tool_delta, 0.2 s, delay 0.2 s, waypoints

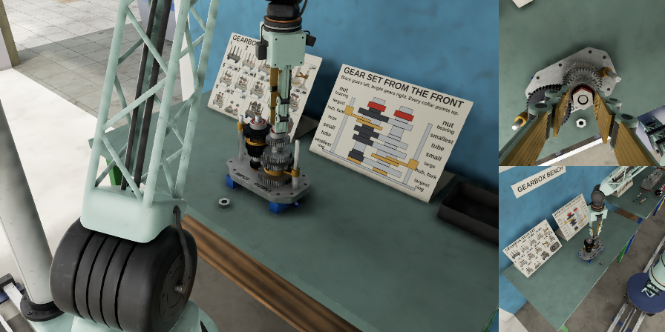R 77 551 1057, 0 100 0, 22 0 -98, 41. Camera 798, 0 55 83, 100 0 0

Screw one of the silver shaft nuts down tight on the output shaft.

R500500500500500476500
